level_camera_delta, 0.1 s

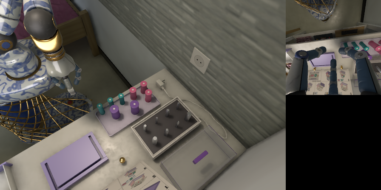R -267 563 380, -1 100 -10, 100 0 -6, 37, tips 0 -30 146, 21 13 146, -21 12 146. Base. Camera 749, 0 85 52, 100 0 0

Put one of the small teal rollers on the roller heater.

R509506497510533485479t500512496i486491493m514492493 B500500500
